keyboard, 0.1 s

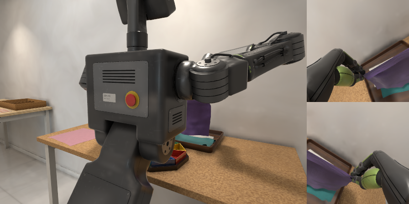R 290 119 959, 3 99 16, 51 -15 85, 0, tips 15 39 125, 24 48 125, 7 50 126, -10 43 56, -22 42 51. L 115 120 1068, 15 99 9, -53 15 -84, 0, tips 14 -40 125, 25 -49 125, 6 -50 127, -10 -43 56, -22 -42 51. Base. Camera 386, 0 14 99, 100 -1 0

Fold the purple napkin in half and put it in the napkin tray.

R> f4 L> d1 f3 w1
